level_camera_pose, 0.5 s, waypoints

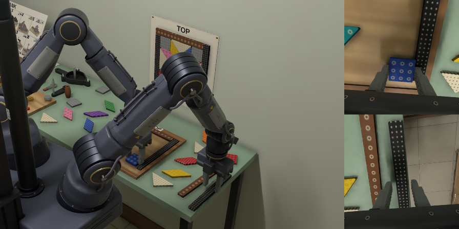R 180 960 1087, -1 100 0, 78 1 -62, 36. L -81 961 1220, 0 100 0, 79 0 -61, 48. Camera 991, 3 54 84, 100 -5 0
R545740522499600500578501438036 L480740555500600500579500439048

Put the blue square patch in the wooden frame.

R545743522500600500578500438036 L480741555500600500580500439064
